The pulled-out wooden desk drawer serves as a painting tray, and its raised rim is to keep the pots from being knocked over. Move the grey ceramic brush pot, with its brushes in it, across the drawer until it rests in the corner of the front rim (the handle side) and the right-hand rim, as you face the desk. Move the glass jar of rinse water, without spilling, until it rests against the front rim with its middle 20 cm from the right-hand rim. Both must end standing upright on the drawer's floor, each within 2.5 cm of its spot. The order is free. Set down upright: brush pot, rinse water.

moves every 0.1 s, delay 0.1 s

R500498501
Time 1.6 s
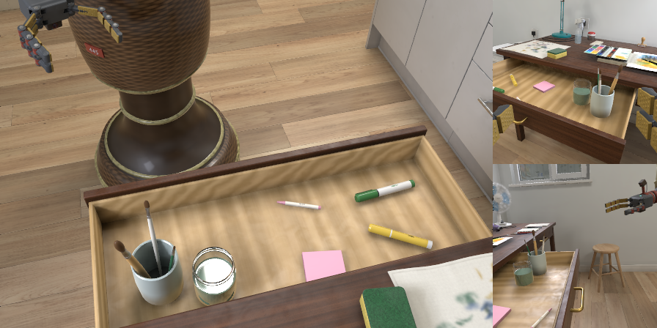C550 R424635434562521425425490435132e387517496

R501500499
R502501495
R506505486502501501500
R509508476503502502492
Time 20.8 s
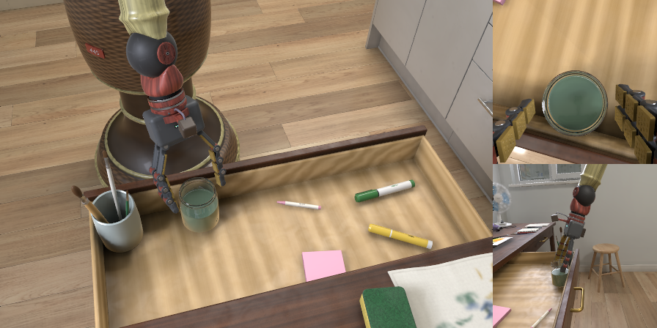C550 R474680388520592468415500448094e445528464

R489453518
R489454518
R491461516
R493473511
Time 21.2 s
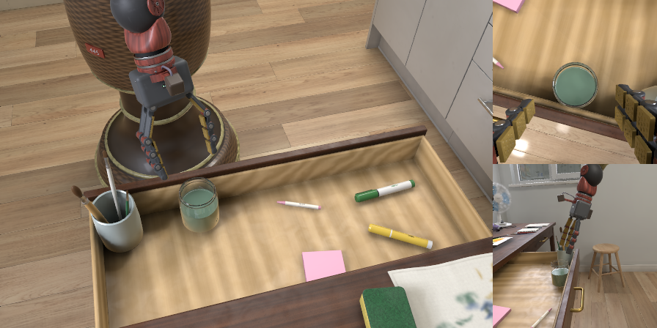C550 R470663395520592467415500448094e441514474

R495483507
R497492504
hold
hold
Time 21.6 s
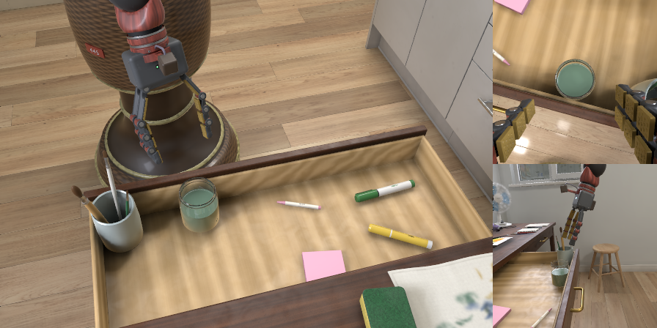C550 R469657397520592467415500448094e439508480

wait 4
R500498501
hold
hold
hold
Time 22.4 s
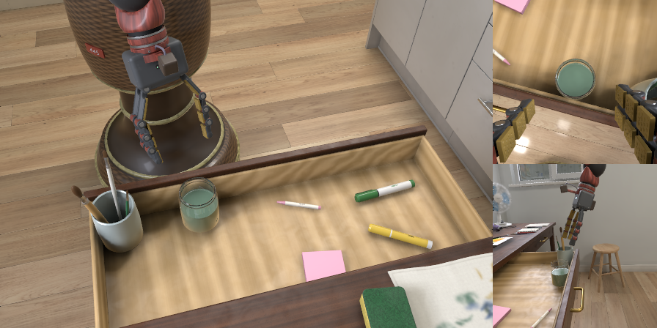C550 R469657397520592468415500448094e439508480

hold
hold
hold
hold
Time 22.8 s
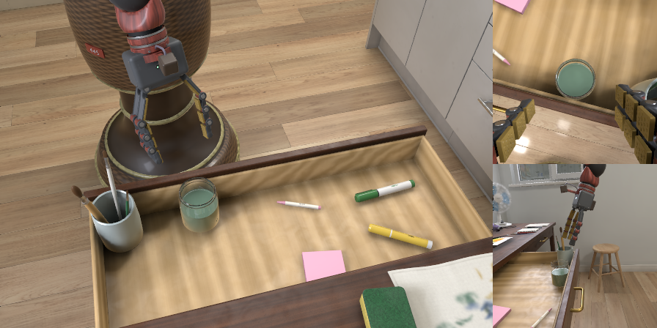C550 R469657397520592468415500448094e439508480

hold
hold
hold
hold
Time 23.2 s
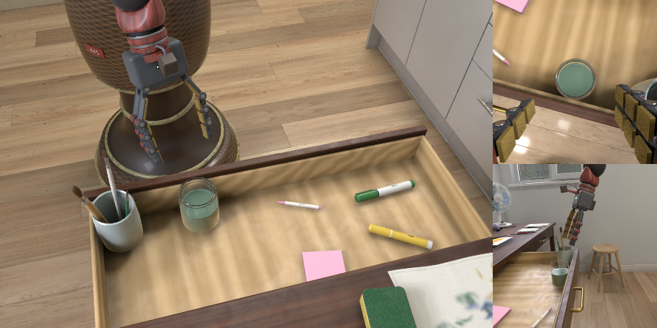C550 R469657397520592468415500448094e439508480

done
